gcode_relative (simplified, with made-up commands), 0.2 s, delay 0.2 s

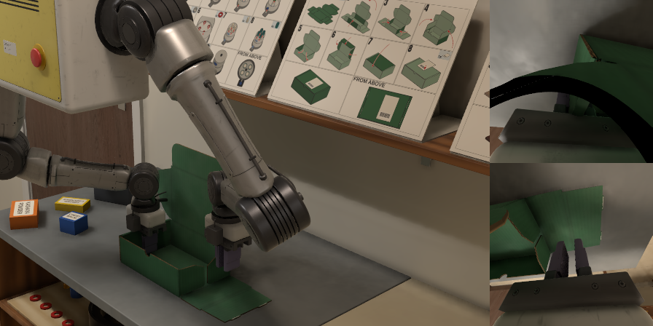R 256 -175 93, 0 0 -100, 0 -100 0, 14. L 259 128 20, 1 0 -100, 0 -100 0, 10. Base. Camera -735 -1294 855, 64 69 -34, 74 -68 1

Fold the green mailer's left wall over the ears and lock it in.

T1 G91 G1 X-0.4 Y-30.1 Z-18.3 A0.0 B0.0 C0.0 S0.0
T2 G91 G1 X0.0 Y0.0 Z0.0 A0.0 B0.0 C0.0 S9.2
